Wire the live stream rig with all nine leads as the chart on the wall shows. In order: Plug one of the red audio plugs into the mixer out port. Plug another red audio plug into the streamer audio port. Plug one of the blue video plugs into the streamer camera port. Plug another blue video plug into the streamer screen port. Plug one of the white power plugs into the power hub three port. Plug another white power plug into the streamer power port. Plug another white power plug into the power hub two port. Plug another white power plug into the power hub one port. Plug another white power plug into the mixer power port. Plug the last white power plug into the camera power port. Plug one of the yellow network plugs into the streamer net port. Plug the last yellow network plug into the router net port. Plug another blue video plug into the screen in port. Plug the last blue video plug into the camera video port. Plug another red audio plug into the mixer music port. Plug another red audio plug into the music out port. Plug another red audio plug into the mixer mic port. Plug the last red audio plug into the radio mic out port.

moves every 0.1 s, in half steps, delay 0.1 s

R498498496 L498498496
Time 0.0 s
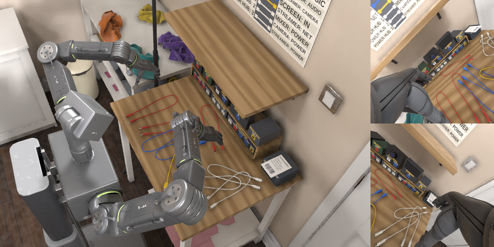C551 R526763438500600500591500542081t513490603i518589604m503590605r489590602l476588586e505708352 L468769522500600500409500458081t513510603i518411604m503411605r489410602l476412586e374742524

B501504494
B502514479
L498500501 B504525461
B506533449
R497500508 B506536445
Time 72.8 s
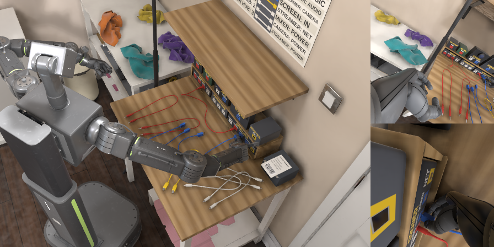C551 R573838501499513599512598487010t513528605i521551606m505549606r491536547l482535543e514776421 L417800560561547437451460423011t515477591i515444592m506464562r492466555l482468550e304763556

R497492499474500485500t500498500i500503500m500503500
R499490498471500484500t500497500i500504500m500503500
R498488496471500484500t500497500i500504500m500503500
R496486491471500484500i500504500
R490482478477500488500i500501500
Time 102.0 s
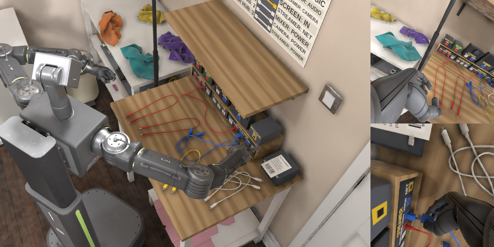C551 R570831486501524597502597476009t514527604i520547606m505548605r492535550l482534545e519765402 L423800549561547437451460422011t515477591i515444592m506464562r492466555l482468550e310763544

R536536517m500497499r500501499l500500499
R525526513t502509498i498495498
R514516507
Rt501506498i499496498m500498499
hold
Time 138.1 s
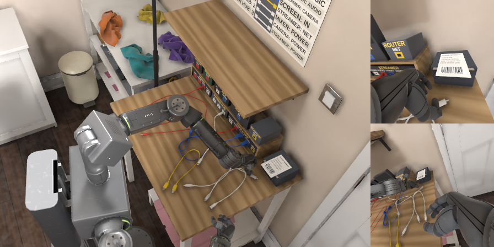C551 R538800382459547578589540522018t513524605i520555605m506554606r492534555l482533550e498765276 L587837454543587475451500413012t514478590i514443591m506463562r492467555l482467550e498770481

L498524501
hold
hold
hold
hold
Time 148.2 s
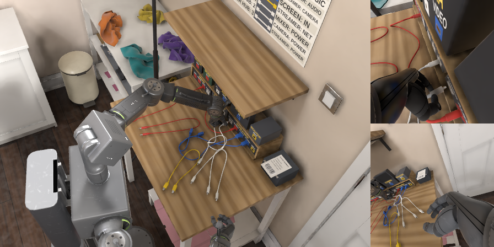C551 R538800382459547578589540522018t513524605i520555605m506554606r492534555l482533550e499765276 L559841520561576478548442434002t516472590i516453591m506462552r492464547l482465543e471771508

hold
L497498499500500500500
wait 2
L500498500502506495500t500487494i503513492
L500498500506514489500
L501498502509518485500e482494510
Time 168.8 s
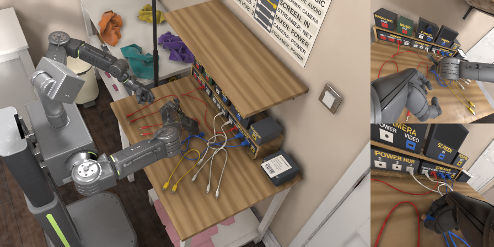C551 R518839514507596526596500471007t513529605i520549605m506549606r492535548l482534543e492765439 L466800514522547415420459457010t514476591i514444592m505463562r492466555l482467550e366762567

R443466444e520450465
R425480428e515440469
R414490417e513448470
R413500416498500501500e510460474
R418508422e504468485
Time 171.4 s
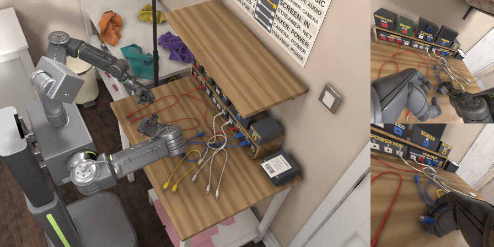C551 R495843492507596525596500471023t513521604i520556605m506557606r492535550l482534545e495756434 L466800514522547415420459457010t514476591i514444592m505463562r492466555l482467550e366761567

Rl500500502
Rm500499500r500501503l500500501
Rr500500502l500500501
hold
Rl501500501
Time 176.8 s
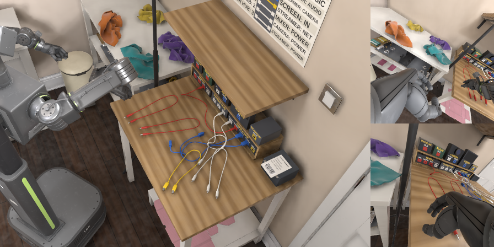C551 R439834557505596526598500482024t512521604i520557605m505557606r492534555l482533550e449744502 L359800583562547437452459422010t514476591i514444592m505463562r492466555l482467550e247762578

R644490420500542500500
R644490420500542500500e538502407
R644490420497542499500
R645488422499542498500
R643488423499542498500
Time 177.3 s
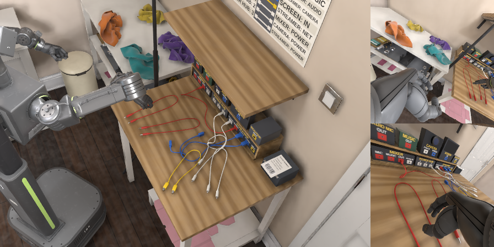C551 R467832542511597524590501455024t512521604i520557605m505557606r492534555l482533550e457744483 L359800583562547438452459422010t514476591i514444592m505463562r492466555l482467550e247762578

R643488423499542498500
R643488423499542498500
R645488422499542498500e512530447
R645488422499542498500
R644488420499542498500
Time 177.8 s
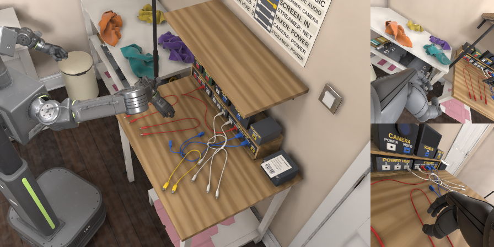C551 R496830527517597519574501432024t512521604i520557605m505557606r492534555l482533550e460749470 L359800583562547438453459422010t514476591i514444592m505463562r492466555l482467550e247762578

R642488421499542498500
R639490424501540497500
R624498433501536497500
R604512444499530498500
R573530462499520498500
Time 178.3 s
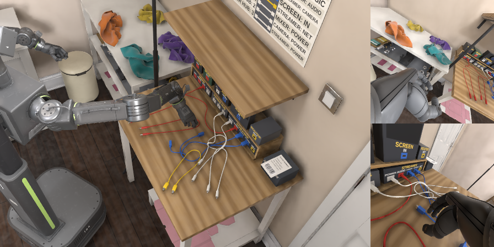C551 R523829512521597514553501415024t512521604i520557605m505557606r492534555l482533550e461755471 L359800583562547438453459422010t514476591i514444592m505463562r492466555l482467550e247762578

R542542477499512498500
R519544489e497546523 Le503498501
R507536495e498538516
R500524500e497526508 Le503498503
hold
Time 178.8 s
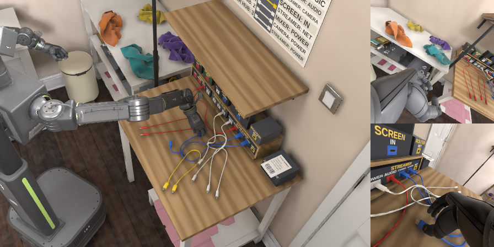C551 R531836508522597512546500411024t512521604i520557605m505557606r492534555l482533550e460763476 L359800583562547438453459422010t514476591i514444592m505463562r492466555l482467550e247761578

R498504501
hold
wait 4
R496498500
hold
hold
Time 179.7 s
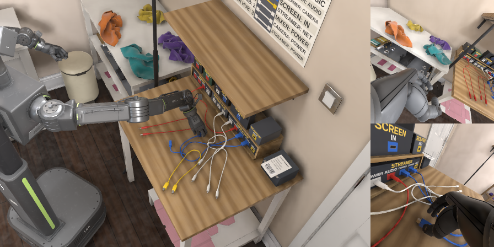C551 R531837509523597512547500412024t512521604i520557605m505557606r492534555l482533550e460764476 L359800583562547438453459422010t514476591i514444592m505463562r492466555l482467550e247761578

hold
R496504500
R496512500502498499500
R496522500
R495526498
R496524500
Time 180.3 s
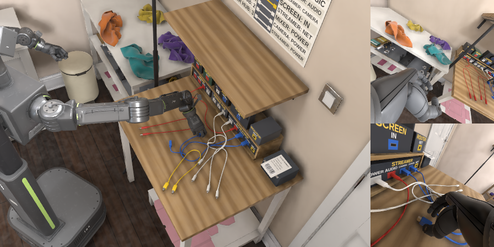C551 R530840509523597513547500412024t512521604i520557605m505557606r492534555l482533550e460765476 L359800583562547438453459422010t514476591i514444592m505463562r492466555l482467550e247761578

R497518499
hold
hold
hold
hold
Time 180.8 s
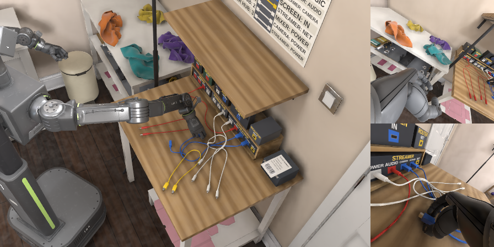C551 R530843509523596513547500412024t512521604i520557605m505557606r492534555l482533550e460766477 L359800583562547438453459422010t514476591i514444592m505463562r492466555l482467550e247761578

Rt500503500i500497500m500497500
Rt500505500i500495500m500494500
Rt500505500i500495500
Rt500505500i500495500m500494500
Rt500504500i500495500m500494500
Rt500504500i500495500m500494500
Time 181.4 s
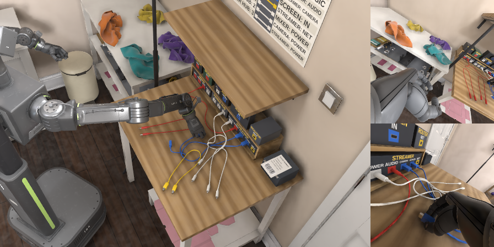C551 R530843509523596513547500412011t513527605i520550606m505550606r492534555l482533550e460766477 L359800583562547438453459422010t514476591i514444592m505463562r492466555l482467550e247761578

Rt500499500i500494500m500499499
Rt500505498i500498499m500497498
Rt501511496i499497498m500495497r500500499l500500499
Rt502516495i499496498m499493497r500500497l500500498
Ri498494498
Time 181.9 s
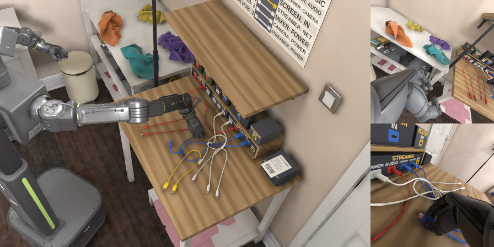C551 R530843509523596513547500412008t513528604i520548605m506548605r492534554l482533549e460766477 L359800583562547438453459422010t514476591i514444592m505463562r492466555l482467550e247761578

Rl501500498
Rt501513496r500500498l501500498
Ri499493497r500500498
hold
Rr500500498l500500498
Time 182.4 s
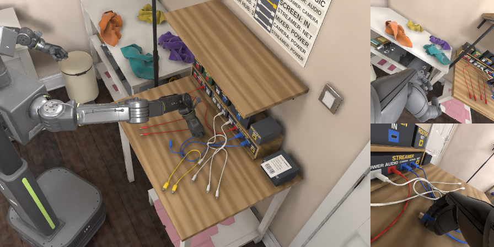C551 R530843509523596513547500412008t513528604i520548605m505548605r492534551l483533546e460766477 L359800583562547438453459422010t514476591i514444592m505463562r492466555l482467550e247761578

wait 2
R497496499r499501498l500501499
R497490499
R497476499499498498500
R497462497
R489452496500490500500r500501499l500501499
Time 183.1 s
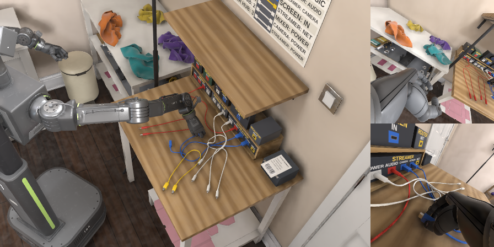C551 R530841509523596513548500412008t513528604i520548605m505548605r491534548l482534544e460765475 L359800583562547438453459422010t514476591i514444592m505463562r492466555l482467550e247761578

R481452495500482500500
R469462494500472500500
R459476492500462500500
R452488490500456500500
R450494489500452500500
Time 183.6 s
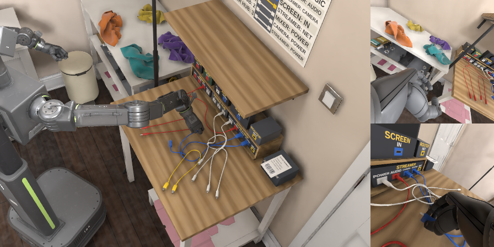C551 R525834508521596516561500421008t513528604i520548605m505548605r492535547l482535543e461759463 L359800583562547437452459422010t514476591i514444592m505463562r492466555l482467550e247761578

R448498490501450502500e493506409
R448498490501450502500e490514411
R448498490500448500500e486516417
R448498490500448500500e481514421
R447498493500448500500e478514424
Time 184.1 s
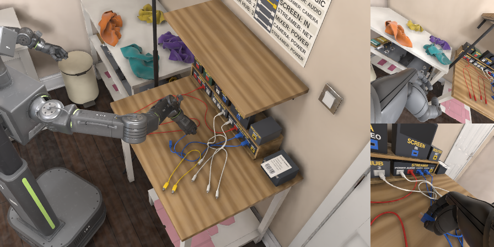C551 R515834507515597522584499445008t513528604i520548605m505548605r492535547l482535543e459761446 L359800583562547437452459422010t514476591i514444592m505463562r492466555l482467550e247761578

R448498492500450500500e476514430
R451504493500454500500t500513496r500501499
R457510492500460500500
R467524495500470500500
R478536494501480502500
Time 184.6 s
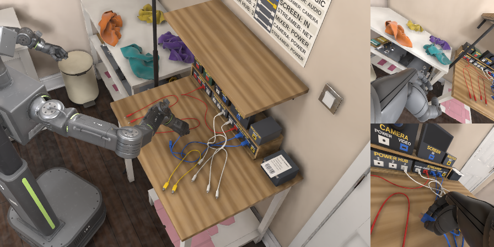C551 R506835505508597525597499474008t512528604i520548605m505548605r492536547l482535543e456763434 L359800583562547438452459422010t514476591i514444592m505463562r492466555l482467550e247761578

R488542497501488502500
R493538499
R497530497
R497520499
hold
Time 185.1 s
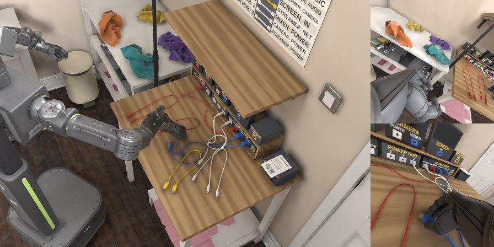C551 R504842505505597525598500481008t512528604i520548605m505548605r492536547l482535543e456764435 L359800583562547438453459422010t514476591i514444592m505463562r492466555l482467550e247761578

hold
hold
hold
Rt500507498i499497499m500497499
Rt501500500i500499500m500499500
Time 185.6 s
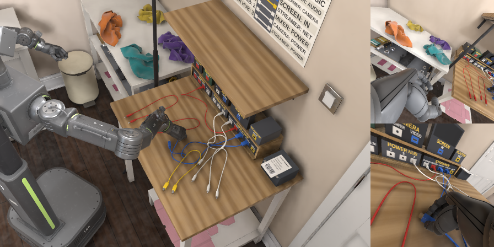C551 R504843505505597525598500481008t512528604i520548605m505548606r492536547l482535543e456764436 L359800583562547438453459422010t514476591i514444592m505463562r492466555l482467550e247761578

Rt500499500i500501500m500501500
Rt500499500i500502500m500502500
Rt500498500i500503500m500503500
Rt500498500i500503500m500503500
Rt500495500i500506500m500507500r500499503l500499503
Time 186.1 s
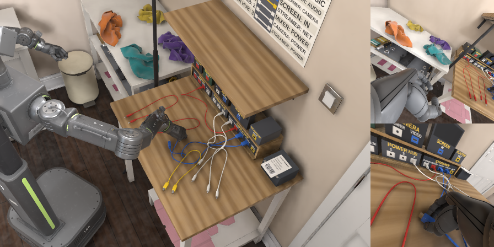C551 R504843505505597525598500481014t512525605i520551605m505551606r492536547l482535543e456764436 L359800583562547438453459422010t514476591i514444592m505463562r492466555l482467550e247761578

Rt500497500
Ri500504500r500498506l500498505
Rr500499503
Ri500501500l500500502
Rr500500502l501500501
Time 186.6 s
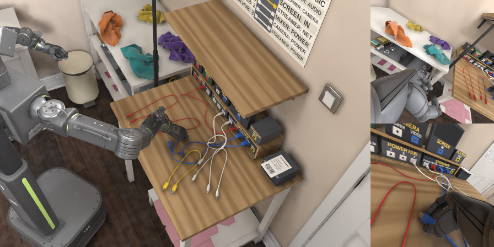C551 R504843505505597525598500481023t512522605i520557605m505557606r492534552l482533548e456764436 L359800583562547438453459422010t514476591i514444592m505463562r492466555l482467550e247761578

Rr500500503l501500501
Rr500500502
Rr500500502l500500501
Rl500500501
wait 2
R499492498
R499486498
R499476498
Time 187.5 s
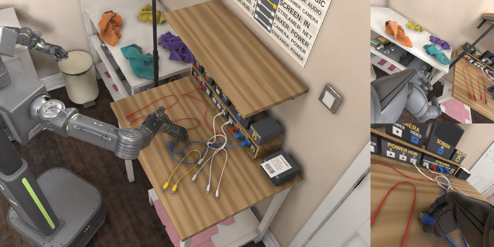C551 R504842505505597525598500481023t512522605i520557605m505557606r492534555l482533550e456764435 L359800583562547438453459422010t514476591i514444592m505463562r492466555l482467550e247761578

R498468496
R498468496
R497474499
R497482499
hold
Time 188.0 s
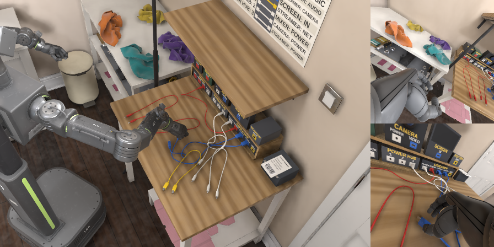C551 R504837505505597525598500481023t512522605i520557605m505557606r492534555l482533550e455763433 L359800583562547438453459422010t514476591i514444592m505463562r492466555l482467550e247761578

hold
hold
hold
R490496511502496499500
R479494527503492503500
R457488556503484507500
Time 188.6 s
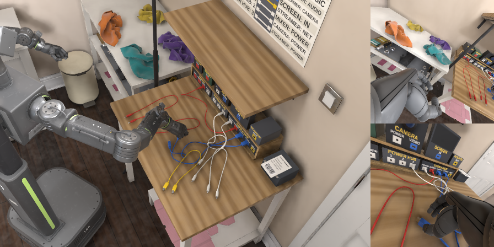C551 R503837506504596526598500482023t512522605i520557605m505557606r492534555l482533550e455763433 L359800583562547438453459422010t514476591i514444592m505463562r492466555l482467550e247761578

R437482580506478513500
R416478602507470517500
R402476610509466520500
R389476611510462522500
R381476608511462526500
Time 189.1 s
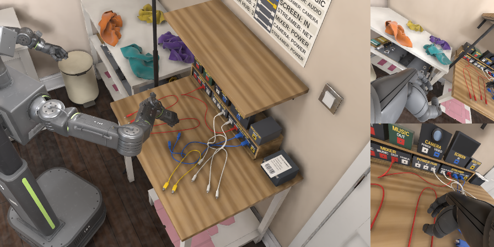C551 R487833525489595529599511501023t512522605i520557605m505557606r492534556l482533550e458762441 L359800583562547438453459422010t514476591i514444592m505463562r492466555l482467550e247761578

R374474601511462526500
R369472594512462528500
R366470584515460529500
R363466577515460530500e509492542
R361462567518460531500e508490538
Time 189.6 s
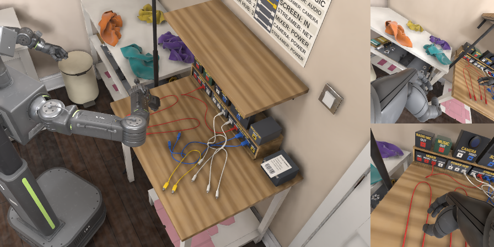C551 R461828543465588531592527528023t512522605i520557605m505557606r492534556l482533550e460761450 L359800583562547438453459422010t514476591i514444592m505463562r492466555l482467550e247761578

R360454559519460533500e504490533
R358448549521460534500e504490529 Le503498503
R358438540524460535500 Le500506500
R363428527527460538500
R369422515530460539500
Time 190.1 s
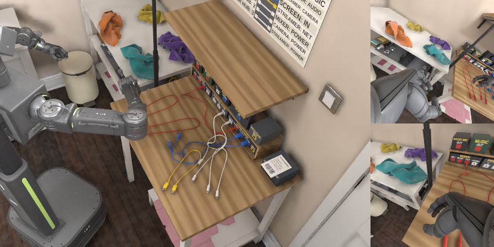C551 R433817553439573529574540555023t512522605i520557605m505557606r492534556l482533550e461760455 L359800583562547438452459422010t514476591i514444592m505463562r492466555l482467550e247761578

R383414501533464540500
R398414490535468539500
R424424485530474533500
R447442484525482526500
R471462489
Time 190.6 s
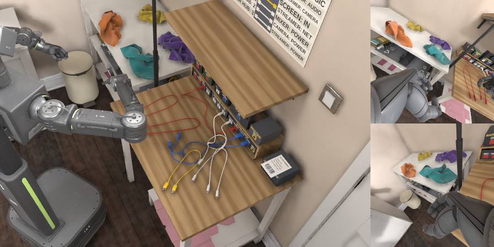C551 R414802552418551527551541576023t512522605i520557605m505557606r492534556l482533550e460760451 L359800583562547437452459422010t514476591i514444592m505463562r492466555l482467550e247761578

R486480493508494509500
hold
hold
hold
hold
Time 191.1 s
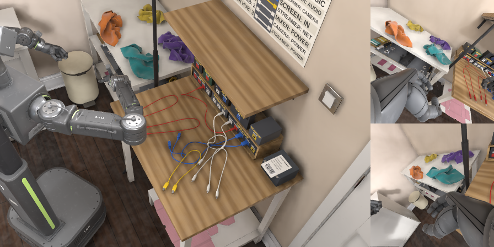C551 R412799551416547526547540579023t512522605i520557605m505557606r492534556l482533550e460760450 L359800583562547438453459422010t514476591i514444592m505463562r492466555l482467550e247761578

hold
hold
hold
R498500496
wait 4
B501496496
B503488489
B504479481
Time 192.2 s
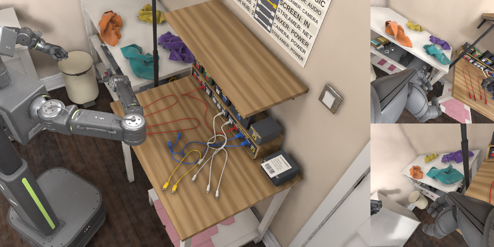C551 R413799550416547527548540578023t512522605i520557605m505557606r492534556l482533550e462760447 L361800583562547437452459422010t514476591i514444592m505463562r492466555l482467550e250761579

B506471473
B508464465
B509456458
B509449452
B510444447
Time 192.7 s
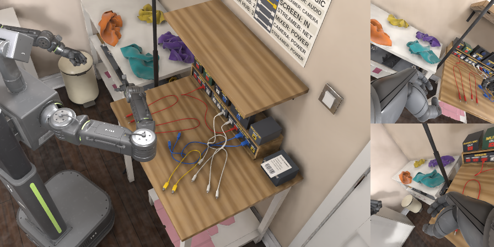C551 R440799533420547537557541572023t512522605i520557605m505557606r492534556l482533550e476761421 L392800572554547430443459429010t514476591i514444592m505463562r492466555l482467550e285761581

B511439443
B512435439
B512432436
B512430434
B513429433
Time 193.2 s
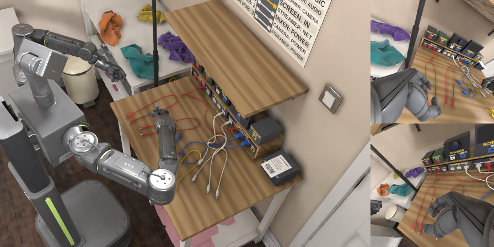C551 R481799493430547554571541557023t512522605i520557605m505557606r492534556l482533550e492760375 L443800541537547420428459443010t514476591i514444592m505463562r492466555l482467550e342761574

B513430433
B512431435
B511433438
R496498500 B511437441
B511442445
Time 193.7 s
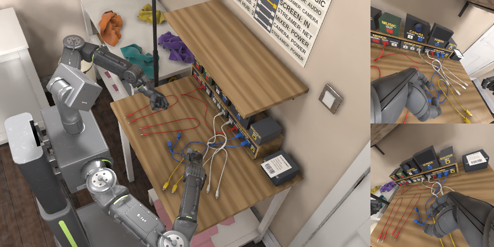C551 R515799440445547569583541539023t512522605i520557605m505557606r492534556l482533550e497760325 L489800496516547413417459462010t514476591i514444592m505463562r492466555l482467550e398761553

B510448450
B509454456
B508461463
B506468470
B505476477
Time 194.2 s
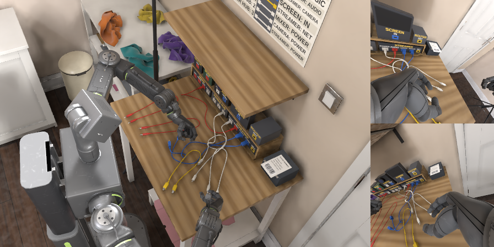C551 R531799400457546577588541525023t512522605i520557605m505557606r492534556l482533550e494760292 L514800460502547412412459476010t514476591i514444592m505463562r492466555l482467550e431761533

B503485485
B502493494
hold
hold
hold
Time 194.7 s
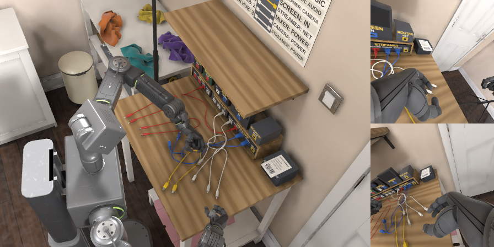C551 R533799392460547579589540521023t512522605i520557605m505557606r492534556l482533550e494760286 L519800452499547412411459480010t514476591i514444592m505463562r492466555l482467550e437761529

hold
hold
L502506495504504498500t500502500i500499500
L509516492509508496500
L521534482518516492500
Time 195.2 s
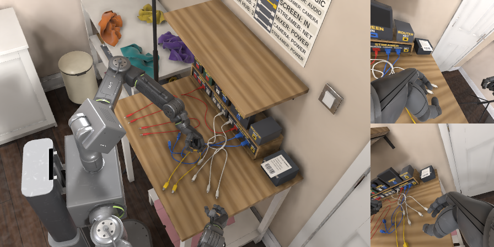C551 R533799392460547579589540521023t512522605i520557605m505557606r492534556l482533550e494760286 L519800452498548412411460480011t514477591i514444592m505463562r492466555l482467550e438761529

L530550474529524485500
L539564465535532480500
L546574460542538475500
L549578457542542471500
L550582454542544466500
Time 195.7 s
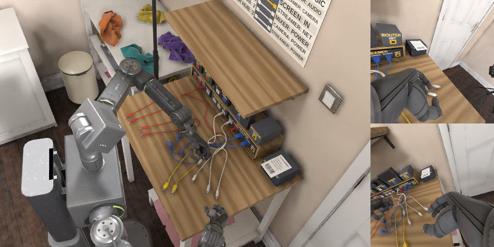C551 R533799392460547579589541521023t512522605i520557605m505557606r492534556l482533550e494760286 L526812446489565425404473491012t514478591i514443592m505463562r492466555l482467550e453764525

L549582457539546464500e588518457
L547582458534546463500
L541582465529540466500
L531582471520532472500
L518578481514520481500
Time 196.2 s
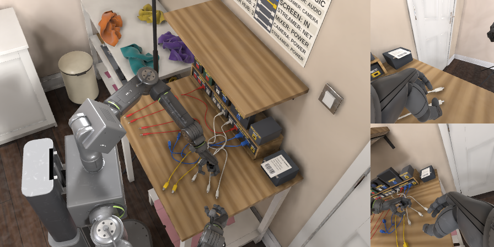C551 R533799392460547579589541521023t512522605i520557605m505557606r492534556l482533550e494760286 L535828439486583447401494516012t514478591i514443592m505463562r492466555l482467550e468769517

L509570490508510488500
L503556497504504494500
L500540500
L498524501
hold
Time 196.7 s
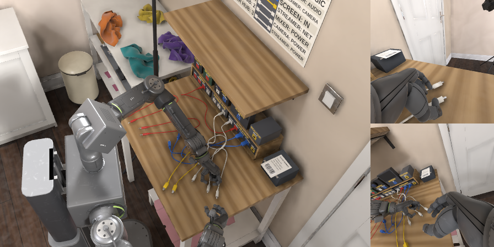C551 R533799392460547579589540521023t512522605i520557605m505557606r492534556l482533550e493760286 L537841438488587451403500523012t514478591i514443592m505463562r492466555l482467550e471774514

hold
hold
hold
L498508501
L497516503500502500500
L497526503
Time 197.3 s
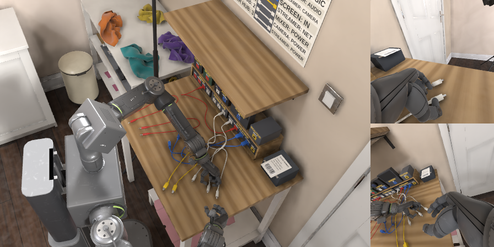C551 R533799392460547579589541521023t512522605i520557605m505557606r492534556l482533550e493760286 L537842438489587451403500523012t514478591i514443592m505463562r492466555l482467550e471775514

L497532503502502499500
L496530502
L498524501
hold
hold
